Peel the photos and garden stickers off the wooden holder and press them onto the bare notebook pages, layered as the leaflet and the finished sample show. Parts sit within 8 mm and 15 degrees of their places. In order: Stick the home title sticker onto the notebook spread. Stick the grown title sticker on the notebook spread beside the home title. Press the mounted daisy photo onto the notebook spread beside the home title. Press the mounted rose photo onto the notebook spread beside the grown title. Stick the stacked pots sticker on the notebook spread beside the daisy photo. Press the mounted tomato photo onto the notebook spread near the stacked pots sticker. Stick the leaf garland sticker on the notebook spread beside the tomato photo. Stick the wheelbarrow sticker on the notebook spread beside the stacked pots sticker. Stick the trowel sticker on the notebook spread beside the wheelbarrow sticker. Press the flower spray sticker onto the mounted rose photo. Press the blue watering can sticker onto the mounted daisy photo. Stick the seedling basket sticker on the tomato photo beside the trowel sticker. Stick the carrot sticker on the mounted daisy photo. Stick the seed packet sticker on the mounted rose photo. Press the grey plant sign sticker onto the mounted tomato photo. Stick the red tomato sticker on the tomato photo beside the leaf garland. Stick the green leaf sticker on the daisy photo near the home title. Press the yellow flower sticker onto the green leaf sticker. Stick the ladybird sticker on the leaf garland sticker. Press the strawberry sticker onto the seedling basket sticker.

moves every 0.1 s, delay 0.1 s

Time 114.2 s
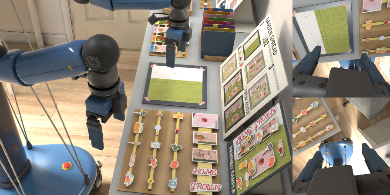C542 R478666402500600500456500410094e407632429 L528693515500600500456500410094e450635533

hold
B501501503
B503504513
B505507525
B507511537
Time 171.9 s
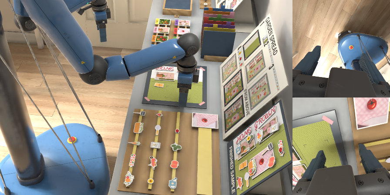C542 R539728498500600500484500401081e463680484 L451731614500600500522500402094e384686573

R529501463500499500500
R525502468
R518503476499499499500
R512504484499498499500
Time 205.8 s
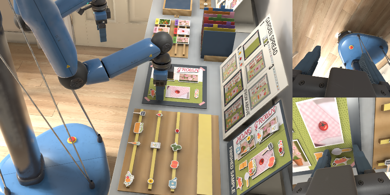C542 R515735516500600500487500401044e442687486 L451731614500600500522500402094e384686573

hold
hold
R500501500
R500505500
R500506500
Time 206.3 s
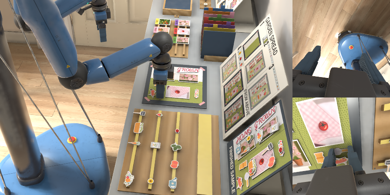C542 R516735516500600500487500401031e442687486 L451731614500600500522500402094e384686573

hold
hold
R500495500
R499489498500502501508
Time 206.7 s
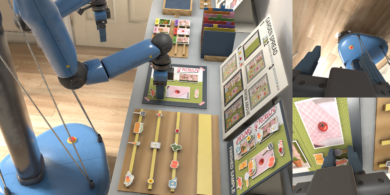C542 R515736516500600500487500401031e442687486 L451731614500600500522500402094e384686573

R497485489500508500500
R494484478500515500500
R490487466500518500500
R489490458500519500500
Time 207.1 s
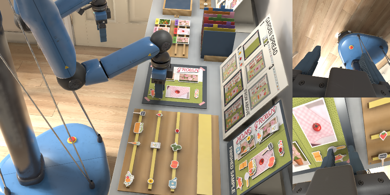C542 R514730509500600500472500404039e438688483 L451731614500600500522500402094e384686573

R488495454500519500500
R488498454499518500500
R487499454499518500500
R487500454499519500500
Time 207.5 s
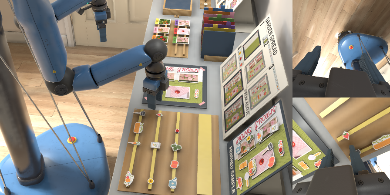C542 R508728489500600500446500416039e430689479 L451731614500600500522500402094e384686573

R488500454500519500500
R488500454500518501500
R488500454499518501500
R488500454499518500500
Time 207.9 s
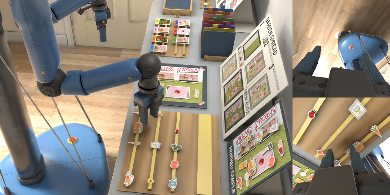C542 R502728469500600501424501435039e425689479 L451731614500600500522500402094e384686573

R488500454499518500500
R488500453499519500500
R488500453499519500500
R488500453499518500500
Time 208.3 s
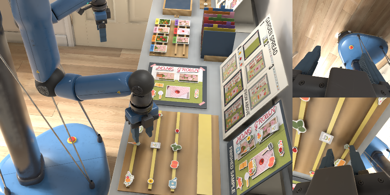C542 R496728449500600501409501459039e426689479 L451731614500600500522500402094e384686573

R488500454499518501500
R488501454499519501500
R489501457499519500500
R490502462499518500500
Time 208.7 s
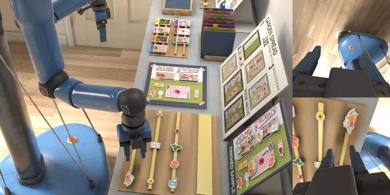C542 R491728429500600501401500486039e430688475 L451731614500600500522500402094e384686573

R493503471499518500500
R496505481499517501500
R498503490499511501500
hold
